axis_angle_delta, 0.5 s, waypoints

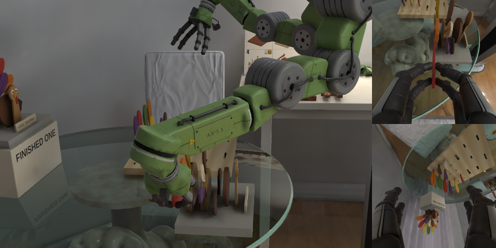R 540 -438 331, 40 39 -83, -69 72 0, 126, tips 18 -74 147, 18 74 147, -18 74 147, -18 -74 147. L 454 394 146, 0 -68 -73, -100 1 -1, 0, tips 18 7 146, 18 -9 146, -18 -9 146, -18 8 146. Base. Camera 267 1365 651, 15 -93 -32, -99 -15 -3

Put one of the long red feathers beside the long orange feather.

right position: 0.0 -0.1 -0.1; rotation: 0.07 0.30 -0.95 0.6; index: 0.0 0.0 0.0; middle: 0.0 0.0 0.0; ring: 0.0 0.0 0.0
left position: -0.5 -1.4 -0.5; rotation: -0.66 0.66 -0.36 0.3; gripper: 0.0; thumb: 0.0 -1.2 -0.6; index: 0.0 1.8 -0.9; middle: 0.0 1.8 -0.9; ring: 0.0 -1.8 -0.9
base: 0.0 0.0 0.0
